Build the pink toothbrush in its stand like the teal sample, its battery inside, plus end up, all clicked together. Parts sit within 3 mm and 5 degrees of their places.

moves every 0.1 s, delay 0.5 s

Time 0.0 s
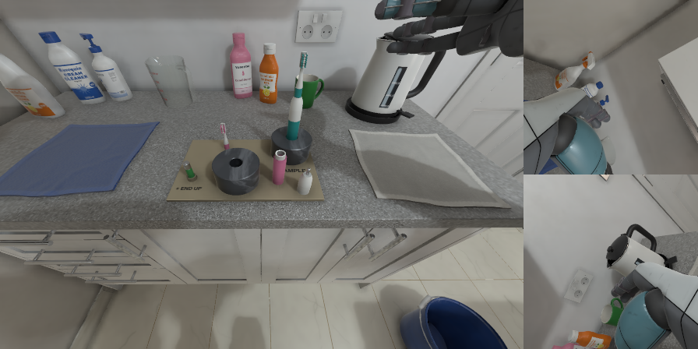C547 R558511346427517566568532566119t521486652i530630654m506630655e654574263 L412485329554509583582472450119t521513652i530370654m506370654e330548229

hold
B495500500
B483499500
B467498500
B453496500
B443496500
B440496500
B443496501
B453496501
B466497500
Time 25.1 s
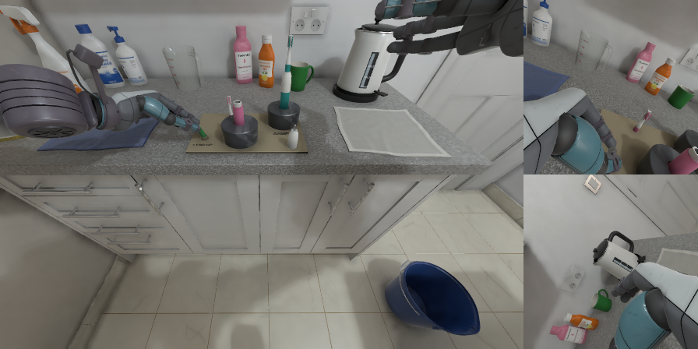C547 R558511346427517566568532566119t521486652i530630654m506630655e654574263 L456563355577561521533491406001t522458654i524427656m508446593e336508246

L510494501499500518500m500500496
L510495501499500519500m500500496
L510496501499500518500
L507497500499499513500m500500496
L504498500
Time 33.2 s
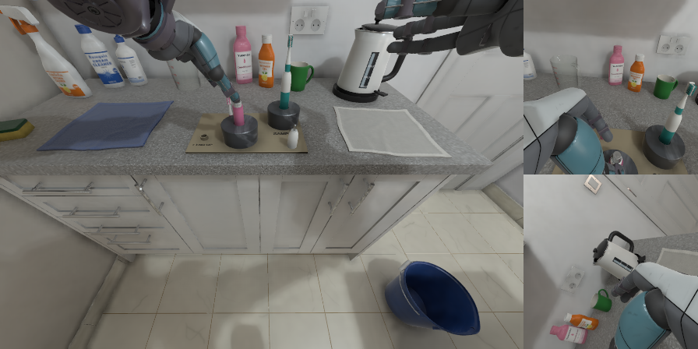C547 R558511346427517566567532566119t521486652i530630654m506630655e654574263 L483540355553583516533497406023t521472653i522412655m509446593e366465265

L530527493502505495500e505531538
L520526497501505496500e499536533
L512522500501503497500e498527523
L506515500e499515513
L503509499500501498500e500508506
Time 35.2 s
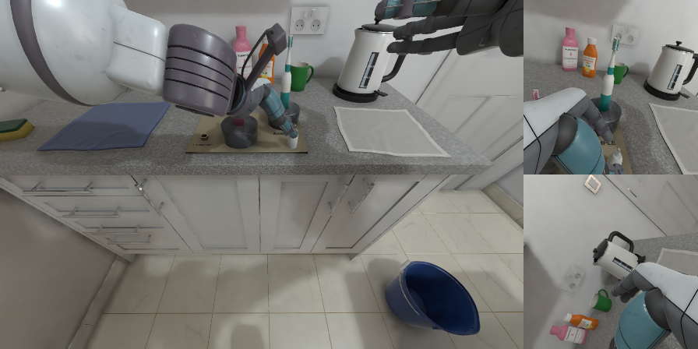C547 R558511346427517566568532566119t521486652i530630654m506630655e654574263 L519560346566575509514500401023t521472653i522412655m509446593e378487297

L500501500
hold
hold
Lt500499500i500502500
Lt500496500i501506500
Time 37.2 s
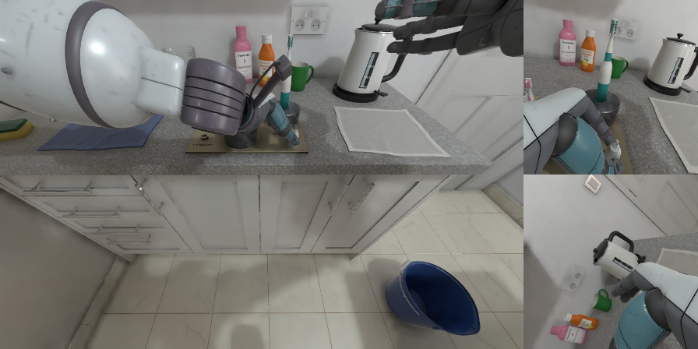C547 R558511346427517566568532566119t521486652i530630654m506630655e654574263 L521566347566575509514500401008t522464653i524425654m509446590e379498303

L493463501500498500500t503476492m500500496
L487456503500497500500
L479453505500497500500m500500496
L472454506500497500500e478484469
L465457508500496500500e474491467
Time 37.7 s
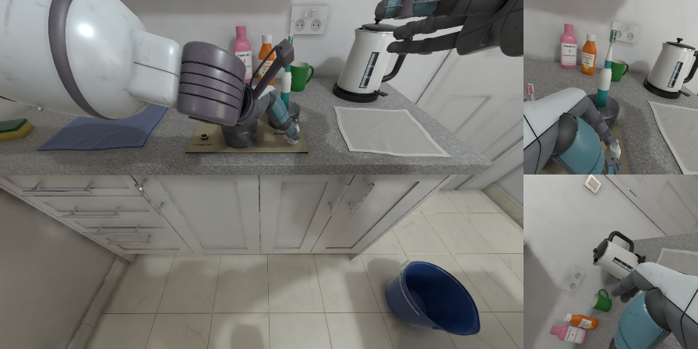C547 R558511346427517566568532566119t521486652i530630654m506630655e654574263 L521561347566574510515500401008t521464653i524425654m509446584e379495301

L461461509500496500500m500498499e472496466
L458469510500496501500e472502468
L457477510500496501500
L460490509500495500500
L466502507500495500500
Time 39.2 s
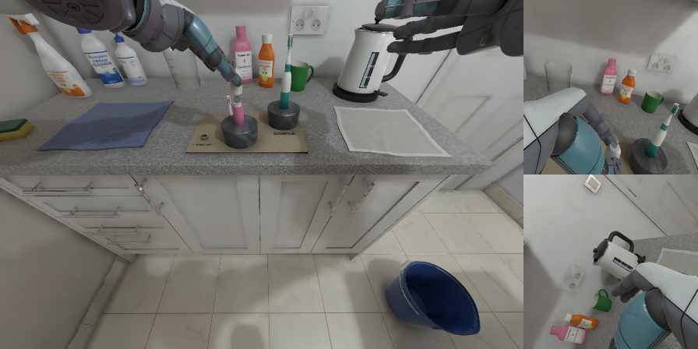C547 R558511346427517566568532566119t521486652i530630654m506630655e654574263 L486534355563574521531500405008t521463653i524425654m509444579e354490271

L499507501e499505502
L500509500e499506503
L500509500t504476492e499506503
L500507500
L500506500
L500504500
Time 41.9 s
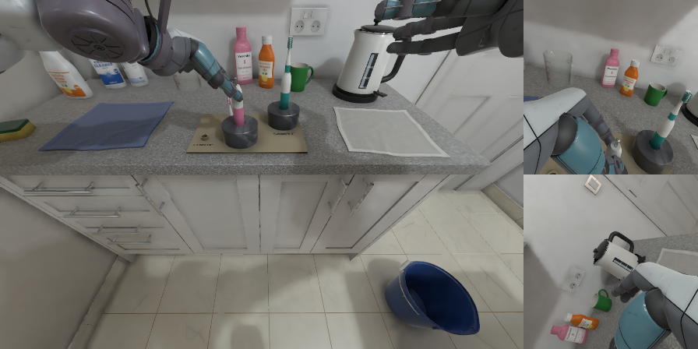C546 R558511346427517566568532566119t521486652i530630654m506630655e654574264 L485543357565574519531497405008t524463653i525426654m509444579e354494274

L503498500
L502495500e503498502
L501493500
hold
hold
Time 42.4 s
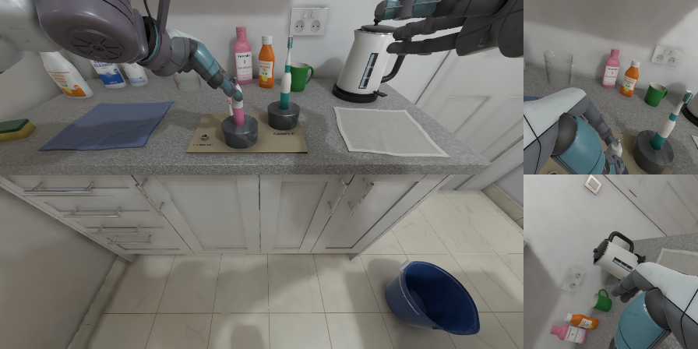C546 R558511346427517566568532566119t521486652i530630654m506630655e654574264 L485543357565574519531497405008t524463653i525426654m509444579e353494274

hold
L500500500
hold
L500502500
L500504500499500499500
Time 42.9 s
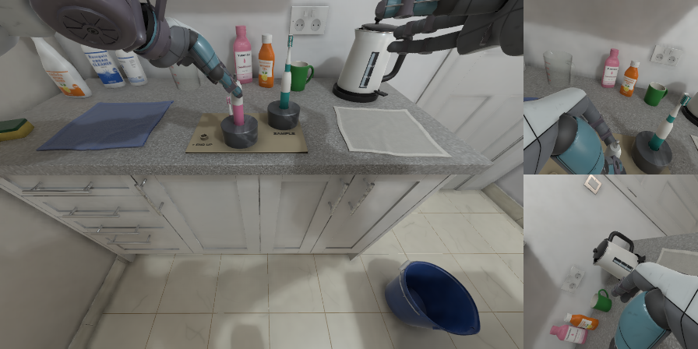C547 R558511346427517566568532566119t521486652i530630654m506630655e654574263 L486540356564575517531495405008t522463653i525426654m509444579e354493273

L499505500t507455479
L499504501
hold
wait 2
Lt503476492i503524491
Lt501500500i500501500
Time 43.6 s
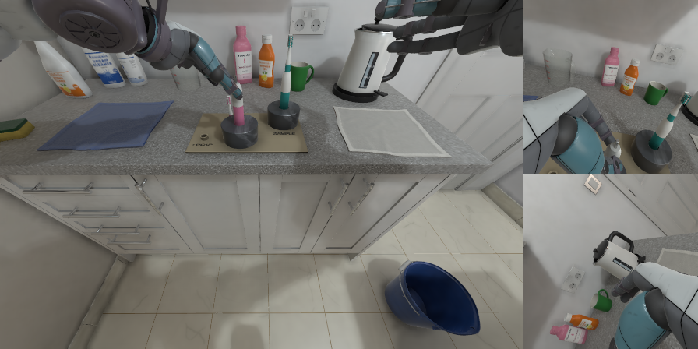C547 R558511346427517566568532566119t521486652i530630654m506630655e654574263 L486541356564575517531494405008t522463653i525426654m509444579e354493273

Lt500501500i501500500
Li501499500
L500501500t500499500
Lt500500499i500499500
Lt500503499i499495499m500500501
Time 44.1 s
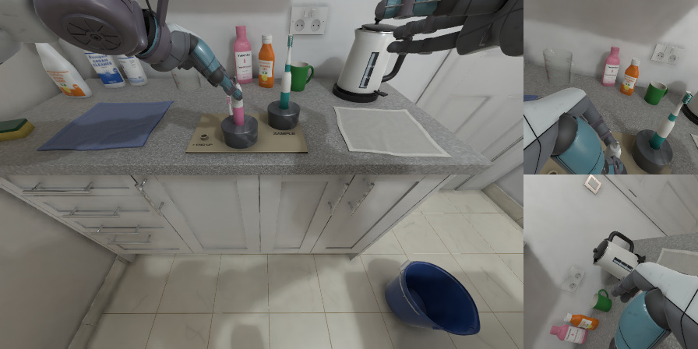C547 R558511346427517566568532566119t521486652i530630654m506630655e654574263 L485542357565575517531494405008t522463653i524425655m509444579e354493274

Lt500506500i498491500m500501506
Li498491500m500500507
Lt500502501i499495500m500500507
Lm500500507
Lm500500503
Lt500499500m500500503
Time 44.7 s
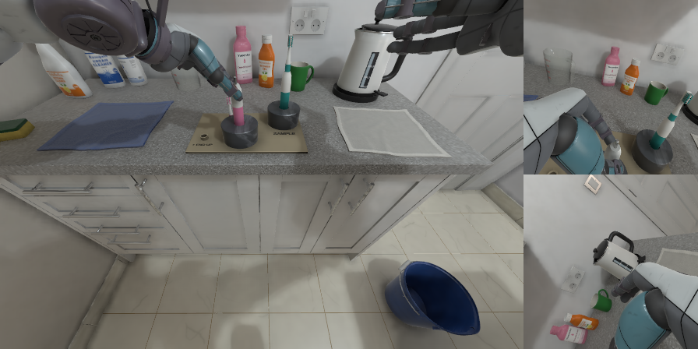C547 R558511346427517566568532566119t521486652i530630654m506630655e654574263 L485542356565575517531494405013t522467652i524422655m509444579e354493274

Lm500500502
hold
Lm500500502
L498498499m500501502
L495493498
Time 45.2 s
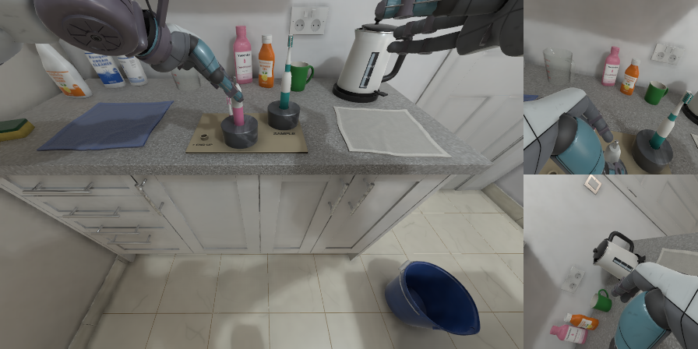C547 R558511346427517566568532566119t521486652i530630654m506630655e654574263 L485542356565575517531494405021t522470653i523414654m509445590e354493274

L490487498
L484481498501500499500
L478485506
L473495521502500499500
L471508535502500499500
L472517541503500499500e494519501
L476522540e496518505
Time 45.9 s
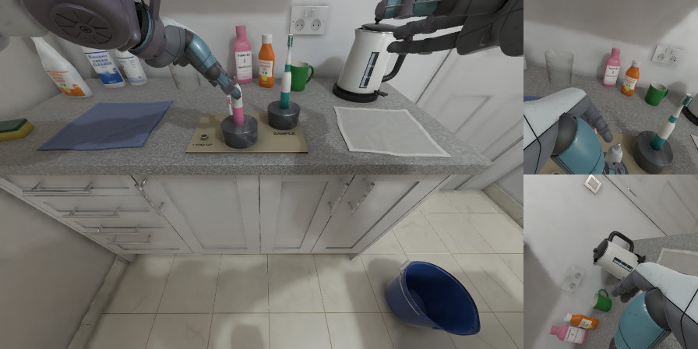C547 R558511346427517566568532566119t521486652i530630654m506630655e654574263 L483539356565575517531494405020t522470653i523414654m509446593e353493271

L481525534502499499500e499517508
L488524526502499499500
L496523516
L501519509502500500500
L502515504
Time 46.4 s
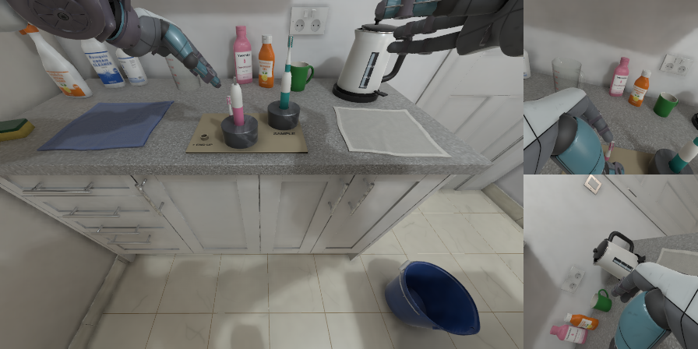C547 R558511346427517566568532566119t521486652i530630654m506630655e654574263 L471538368566573519531497405020t522470653i523414654m509446593e348499266

L502509501
hold
hold
hold
L503505501
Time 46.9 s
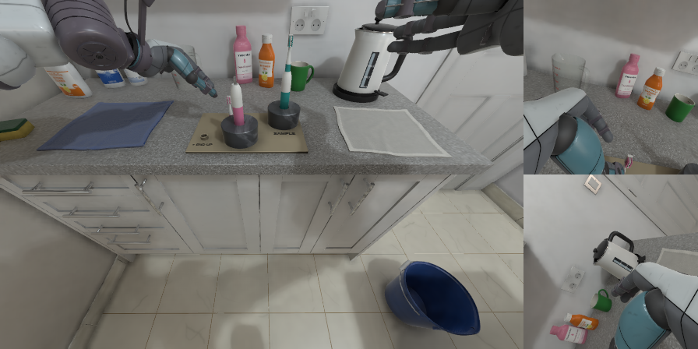C547 R558511346427517566568532566119t521486652i530630654m506630655e654574264 L465550379566572521531499405020t522470653i523414654m509446593e348505270

L507511503
L511519505
L514524506
L515526505
L514523504
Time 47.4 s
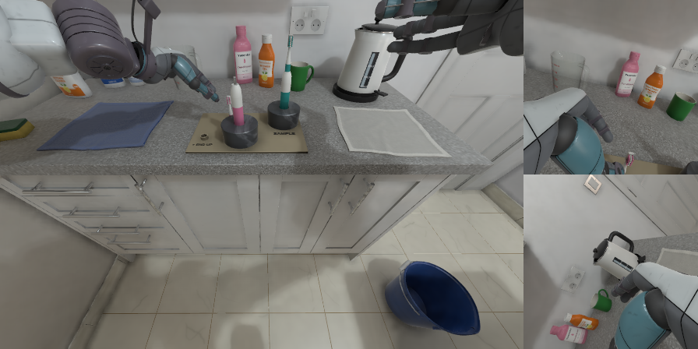C547 R558511346427517566568532566119t521486652i530630654m506630655e654574264 L466552380566572522531500405020t522470653i523414654m509446593e348505271

L511518504
L509514503
L506510502
L503507501
L501504501
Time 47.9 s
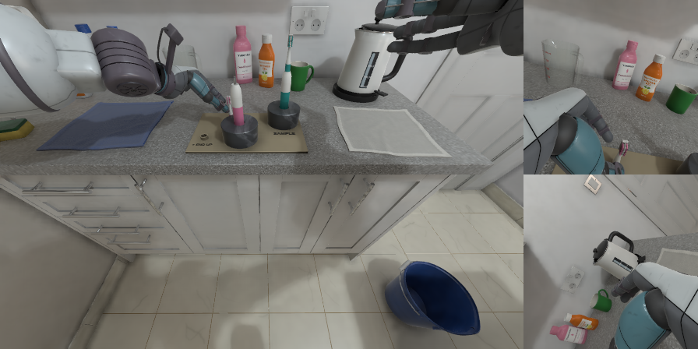C547 R558511346427517566568532566119t521486652i530630654m506630655e654574263 L472563382566572521531500405020t522470653i523414654m509446593e351507277

hold
hold
hold
Lt500497500i500502500
Lt500495500i500503500
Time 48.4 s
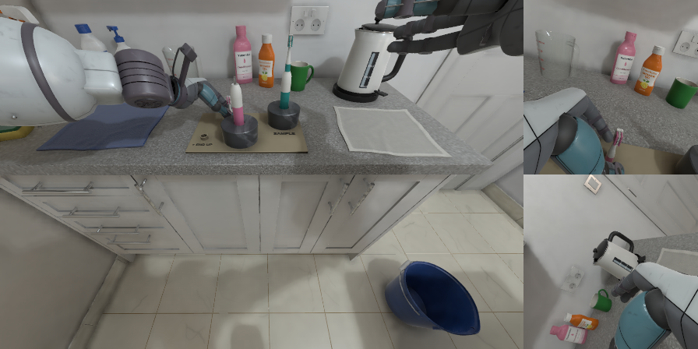C547 R558511346427517566568532566119t521486652i530630654m506630655e654574263 L476569383566572521531500405020t522470653i523414654m509446593e354509282

hold
Lt500496500i500503500
Lt499496500i500503500
Li500503500
Lt500496500i501503500
Lt500496500i500503500
Lt500496500i500503500
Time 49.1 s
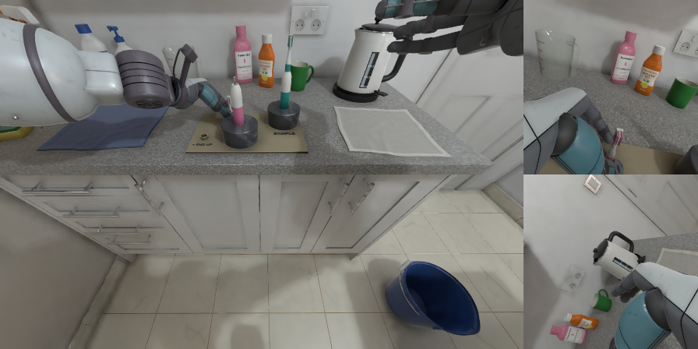C547 R558511346427517566568532566119t521486652i530630654m506630655e654574264 L476569383566572522531500405014t522466653i523416654m509446593e354510282

Lt500496500i500503500
Lt500496500i500504500
Lt500496500
Lt500501500i500504501
Li501504501
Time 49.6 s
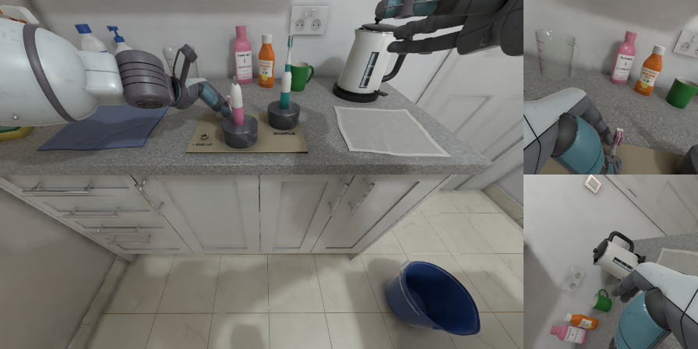C547 R558511346427517566568532566119t521486652i530630654m506630655e654574263 L476569383566572522531500405006t521460653i523421654m509446593e354510282

Li501505500
Li501507500
Lt500498499i500503499
Lt501493498i501505498m500500499
L501500500t501489497i501507496m500501496
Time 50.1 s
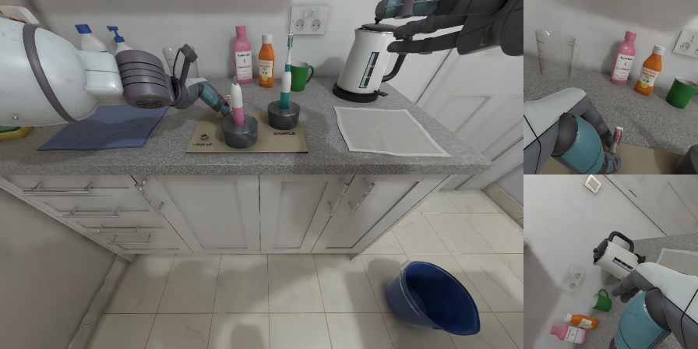C547 R558511346427517566568532566119t521486652i530630654m506630655e654574264 L476569383566572522531500405001t521458654i524426655m509446593e354510282

Li501508497
L500497500i501509497m500500496
L500492500m500500496
L500484500m500500496e500496498
L500475499m500500496
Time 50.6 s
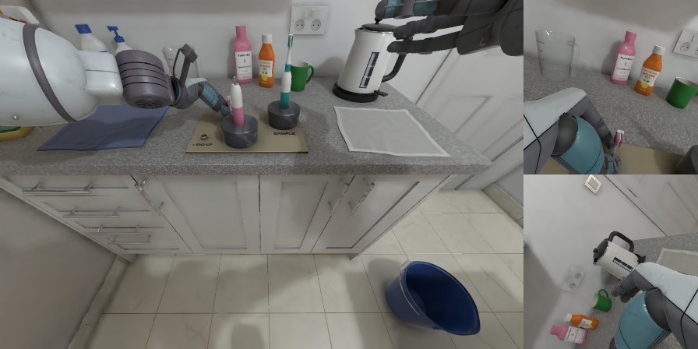C547 R558511346427517566568532566119t521486652i530630654m506630655e654574264 L476569383566572522531500405000t521458653i525430655m509446592e354510282

L500465497i502510497m500500496
L502455494t501490497m500500496
L504449490m500500496
L506446485m500499497e500477488
L507447479500500500500e499480487
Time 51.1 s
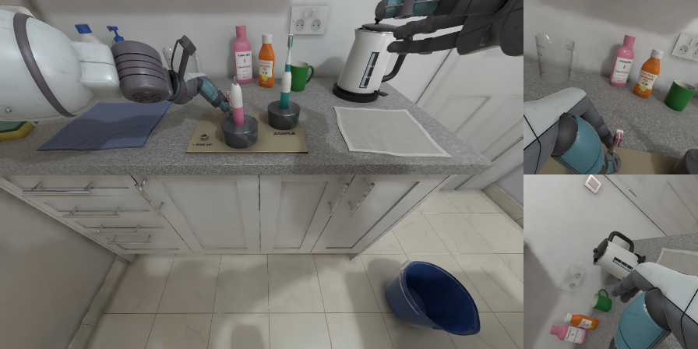C547 R558511346427517566568532566119t521486652i530630654m506630655e654574263 L476565383566572522531500405000t521457653i524430655m509446586e354508282

L509449474i501511496m500498498e500480487
L511453470e500480487
L513459466t502489497i502512496
L514469464
L513483465
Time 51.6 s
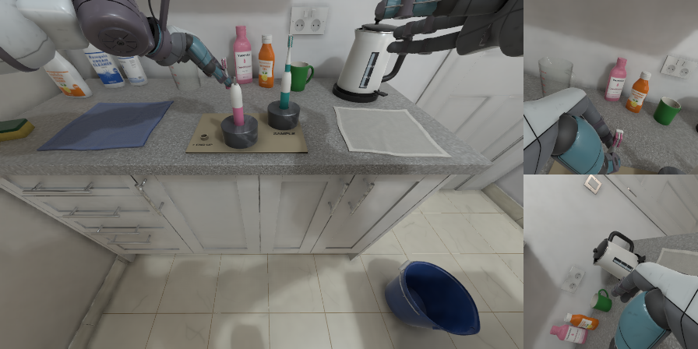C547 R558511346427517566567532566119t521486652i530630654m506630655e654574263 L477541379566572522532500405000t521457653i525430655m509445580e354498277

L510499472
L506513483
L503518493
L501515499
L500508500
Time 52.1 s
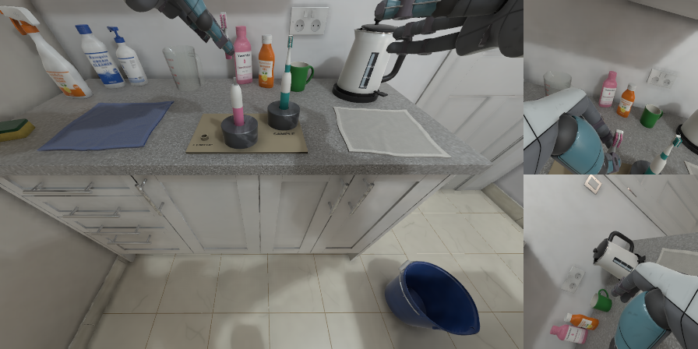C547 R558511346427517566567532566119t521486652i530630654m506630655e654574263 L483521362566571522532500405000t521457653i525430655m509444578e354489271

L500503500
L500501500
hold
hold
hold
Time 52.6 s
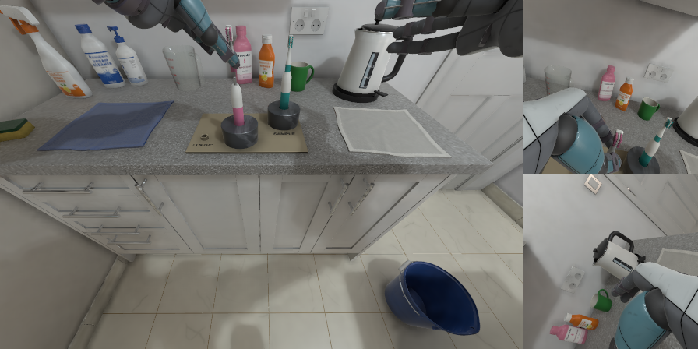C547 R558511346427517566568532566119t521486652i530630654m506630655e654574263 L486526356566571522532500405000t521457653i525430655m509444578e354488269

L500501501496497500500e504499505
L500502502492494500500
L501504501493495500500
L501505500
L500505500
L499504500
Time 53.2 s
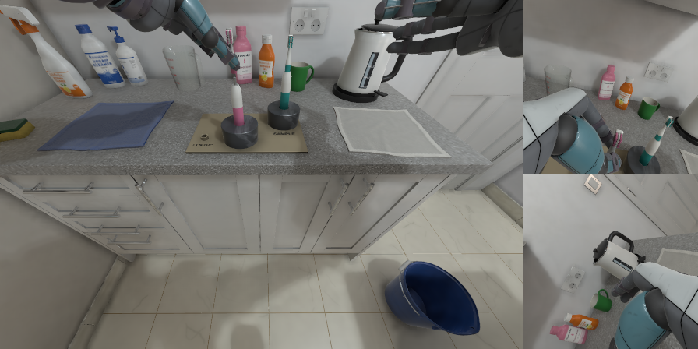C547 R558511346427517566568532566119t521486652i530630654m506630655e654574263 L486526356566572522532499405000t521457653i525430655m509444578e353489269

L500504500
L500505500
L500507500
L500508500
L500507500
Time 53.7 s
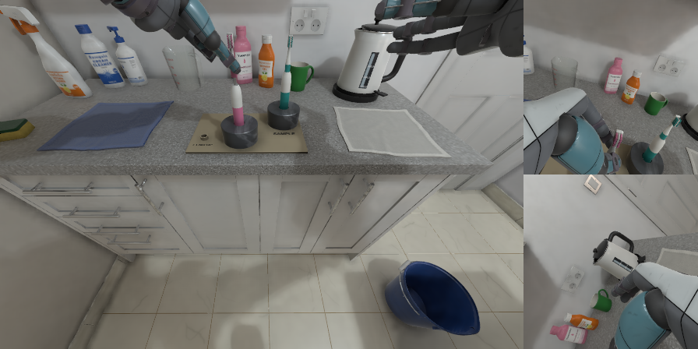C547 R558511346427517566568532566119t521486652i530630654m506630655e654574263 L486528356565573520537492407000t521457653i525430655m509444578e356487272

hold
hold
hold
Lt501491498i500508498
Lt500497499i500503499
